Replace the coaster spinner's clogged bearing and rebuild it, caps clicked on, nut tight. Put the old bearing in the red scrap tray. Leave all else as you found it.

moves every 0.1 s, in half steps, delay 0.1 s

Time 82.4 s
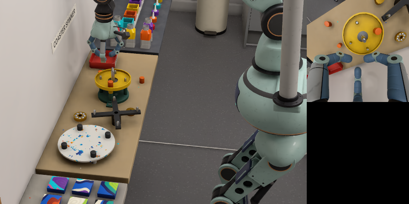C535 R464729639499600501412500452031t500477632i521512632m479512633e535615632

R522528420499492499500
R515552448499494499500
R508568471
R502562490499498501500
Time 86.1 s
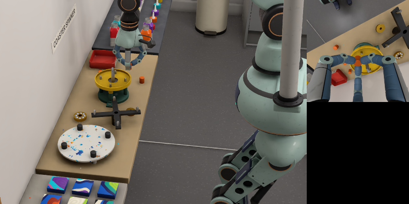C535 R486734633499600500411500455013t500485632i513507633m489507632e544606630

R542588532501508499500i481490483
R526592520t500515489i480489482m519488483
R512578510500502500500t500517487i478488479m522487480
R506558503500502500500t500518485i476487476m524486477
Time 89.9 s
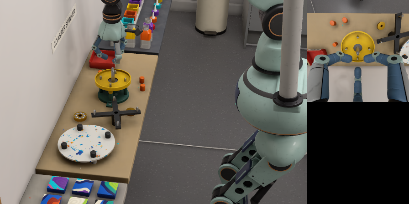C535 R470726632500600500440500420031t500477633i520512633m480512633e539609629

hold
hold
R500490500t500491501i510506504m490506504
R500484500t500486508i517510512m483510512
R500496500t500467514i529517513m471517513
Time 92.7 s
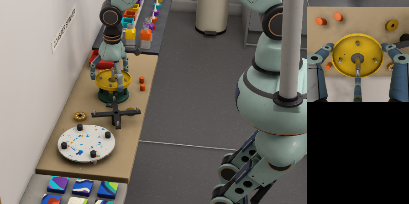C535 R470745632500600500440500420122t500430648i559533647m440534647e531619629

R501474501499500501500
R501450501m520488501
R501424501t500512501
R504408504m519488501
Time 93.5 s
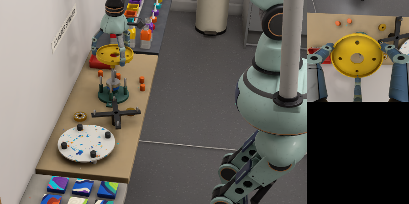C535 R473720637499600500444499417121t500430648i558533647m441533647e543607630

R539512587501472499500
R540532588501472499500i481490501m519488502
R539546587500472500500
R536556581501474501500
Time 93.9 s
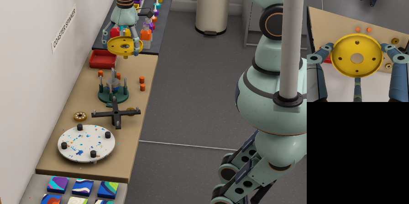C535 R481724655500600499463499407121t500429648i558533647m441533647e547605637

R533560575503476500500
R532570571503476500500
R527576562503480500500
R522578548501484499500
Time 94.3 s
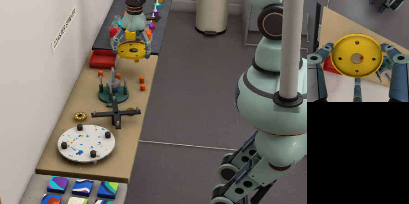C535 R488738671499600499480499402121t500429648i558533647m440533647e543610646

R516578532500490500500
R508566517501494501500
R504550507
R501528501i482489501m519487501
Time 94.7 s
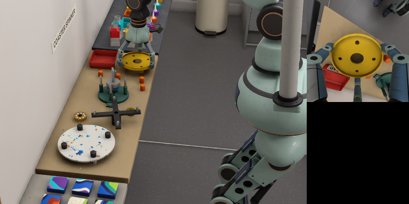C535 R491753677499600499488499401121t500429648i558533647m440533647e537619654

R500512500
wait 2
Rt500512502i485491502m518490502
Rt500508502i492495503m511494503
Rt500501502i502502502m499502502
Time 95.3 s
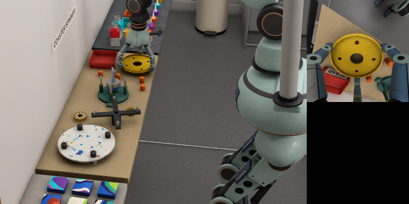C535 R491756677499600500488500401121t500429647i558532647m440532647e536621654

Rt500494500i507505500m492506500
Rt500491499i511508499
Rt500492498i510506498m492506498
Rt500494499
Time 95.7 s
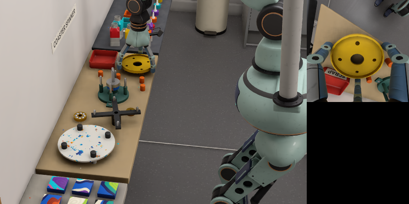C535 R491756677499600500488500401136t500423648i565537648m434538648e536621654

Ri502501499m497502499
Rt500499500
R500492500
R500476500t500501500
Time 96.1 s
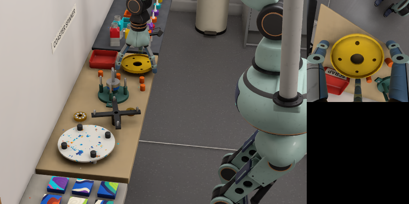C535 R491756677499600500487500401142t500417647i571541647m430541647e536621654

R500468500
R500474500
R500486500
hold
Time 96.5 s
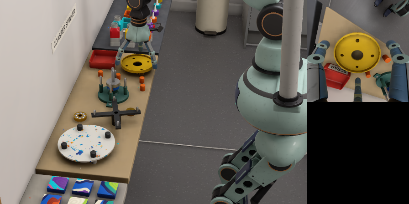C535 R491751677499600500487500401142t500418647i571541646m430541647e538618653

hold
hold
R496480490499504499500t500512500i489494500m510494500
R491458478499510499500
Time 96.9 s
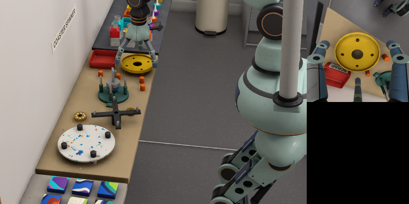C535 R491750677499600500487500401142t500419647i571540647m430541647e538617653

R483444461500520500500t500510500i490495500m510494500
R477440448500526500500t500507500i490495500m509495500
R474440442500528500500t500506500i490494500m510494500
R473446441500530500500t500505500i490494500m510494500
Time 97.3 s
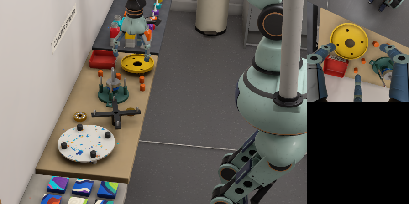C535 R487738668499600500472500404114t500433647i556532647m444532647e542611647

R473450438497530500500t500506500i490494500m510494500
R473454438497530500500t500507500i490494500m510494500
R472458439499530499500t500508500i490494500m510494500
R472462439499530499500t500508500i490494500m510494500
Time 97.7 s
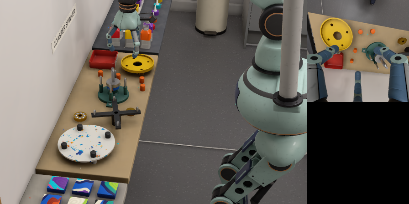C535 R481727655499600500451500413090t500442647i543525647m456525647e545606639

R473468441499530501500t500509500i491495500m510495500
R473472441499530501500t500509500i496497500m505497500
R473484441499530499500t500509500i496498500m504498500
R473498444499528499500t500508500i499499500m501499500
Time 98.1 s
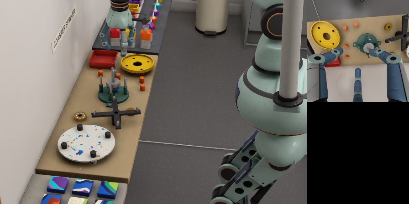C535 R475720642499600500432500426069t500453647i535520647m466520647e545605633

R478516452499524501500t500503499i493496498m507496498
R483536464499518501500t500505500i499499500m501499500
R491560481t500505499i495497499m505497499
R495578494500502500500t500511498i489494497m510494497
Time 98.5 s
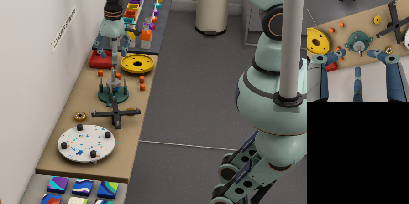C535 R471725632500600500421500438058t500460647i531518646m470518646e541608629

R497586500500502500500t500502500i502501500m498501500
R500586500
R500568500
R500546500
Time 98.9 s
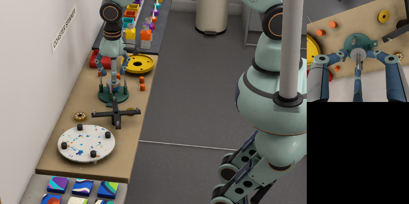C535 R471743632500600500421500439055t500464647i531517646m470517646e533617629

R500522500
hold
hold
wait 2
Rt500512500i490495500m510494500
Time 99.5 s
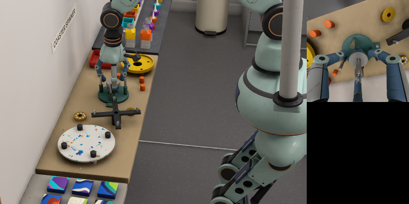C535 R471748632500600500421500439058t500463647i532518646m468518646e530620630

hold
Rt500511500i490494500m510494500
Rt500502499i500499500m501500500
Rt500506497i494496497m506496497
Rt500511495i487493494m513493494
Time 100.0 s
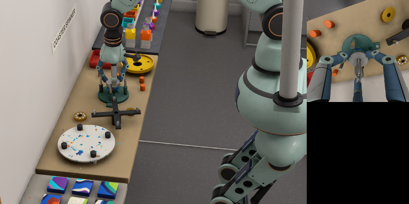C535 R471748632500600500421500439042t500472648i526515647m475515647e530620630

Rt500515494i483490492m517490492
Rt500514495
R500490500i484491493
R500476500
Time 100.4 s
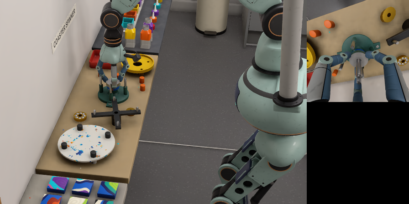C535 R471748632500600500421500439040t500473646i525514646m476514646e530620630

R500452500
R501430499
R501412499
R501402499
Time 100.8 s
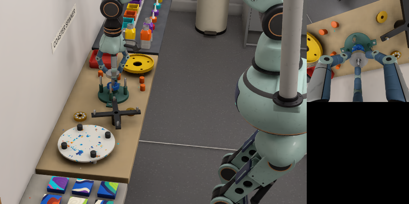C535 R471736632499600500421500439040t500473646i525515646m476514646e534615629

R497410497499502499500
R490434495499508499500
R481464491500518500500
R471494483500526500500
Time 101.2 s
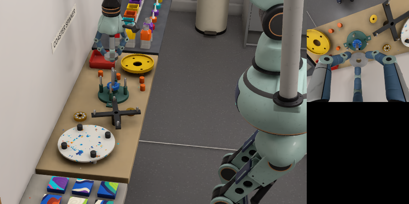C535 R469719631500600500418500442040t500473646i525515646m476514646e542607629

R465518480500530500500
R463536477500532500500
R461548476500534500500
R461554478500536500500
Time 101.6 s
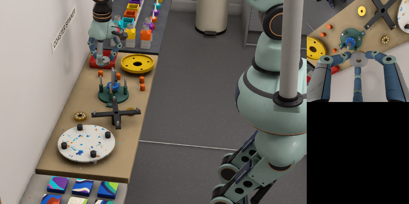C535 R462724626500600500407500463040t500473646i525515646m476514646e536612627

R463558480499534501500
R463566477499534501500
R463570477499534501500
R463576477499534501500
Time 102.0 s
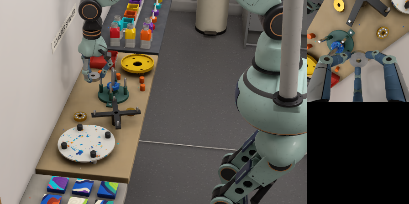C535 R454738622500600500401500488040t500473646i525515646m476514646e527624624

R465578480500530500500
R471576483500526500500
R481564488499518501500
R492546494500508503500i484490493m517492493
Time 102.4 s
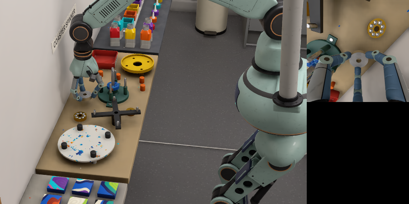C535 R447755617501600500401501510040t500473646i525515646m476514646e518639622

R499528499
hold
hold
hold
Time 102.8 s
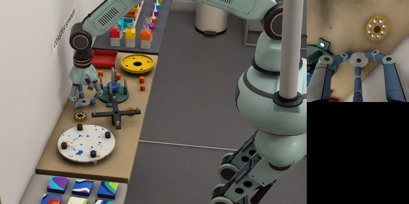C535 R446760617499600500401499512040t500473646i525515646m476514646e516644621

Rt500507498i492495497m509495497
Rt500499500i499500500m501500500
R500498500t500498500i502501500m498501500
Rt500496500i503502500m497502500
Rt500494500i504503500m495503500
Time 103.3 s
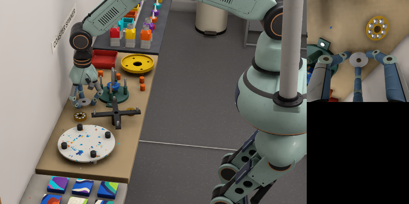C535 R446760617499600500401499512044t500471647i527516646m474515647e516644621

R500494500i504502500m496502500
R501472501i501501500
R503444503500498500500
R512420508500488500500
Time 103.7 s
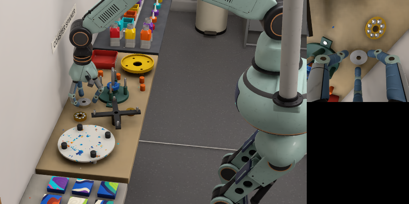C535 R446755617499600500401499512054t500465647i530518646m470518647e517642622

R523410514500480500500
R533414518500472500500
R537428520501468499500
R537442520500466497500
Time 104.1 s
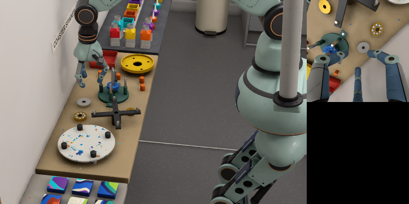C535 R452737620499600500400499495054t500465647i530518646m470518647e524628623

R537452523500464497500
R539462524501464499500
R537470523500466500500
R539480522500466500500
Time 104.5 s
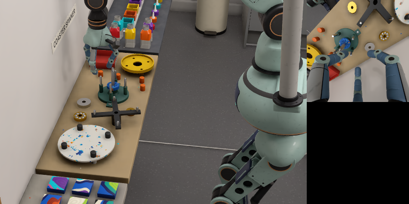C535 R460727625499600500405499469054t500465647i530518646m470518647e532617626

R537490523501466499500
R536504521501468499500
R532522520500470500500
R523546514500476500500
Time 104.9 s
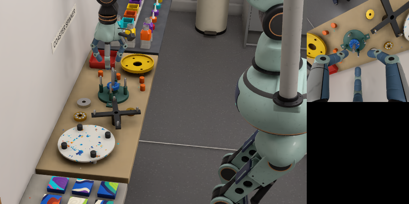C535 R468727630499600500416499446054t500465647i530518646m470518647e538611628

R514568509501486499500
R504584504501494499500
R501592501500498500500
R500574500
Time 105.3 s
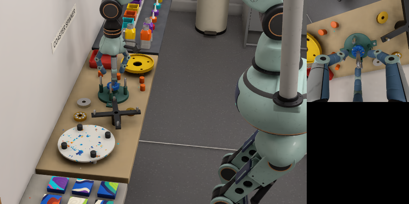C535 R471742632500600500421500438054t500465647i530518646m470518647e533616629

R500546500
R500522500
hold
hold
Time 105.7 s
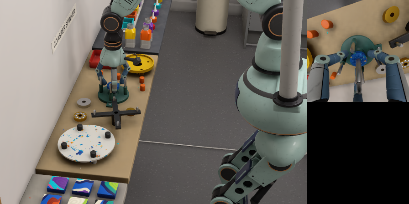C535 R471751632500600500421500438054t500465647i530518646m470518647e528622630

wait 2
Rt500512500i490494500m510494500
hold
Rt500511500i490494500m510494500
Rt500502498i497498498m503498498
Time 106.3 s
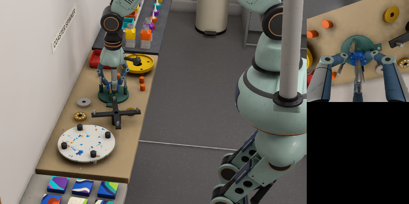C535 R471751632500600500421500438038t500474647i524514647m476514647e528622630

Rt500507496i491494495m510494495
Rt500512494i485491492m516491492
R500492500t500513495
R500474500
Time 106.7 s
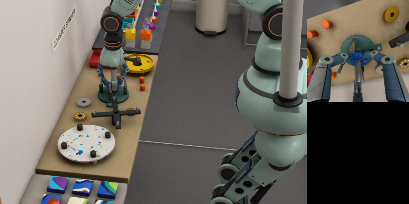C535 R471751632500600500421500438037t500474646i523513646m477513646e528622630

R500450500
R501426499
R501408499
R501398501
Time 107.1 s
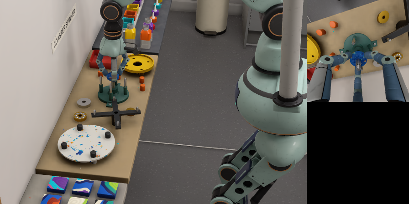C535 R471738632499600500421499438036t500475646i523513646m477513646e533616629

R499408514
R496428537
R489456565
R485484590500498500500
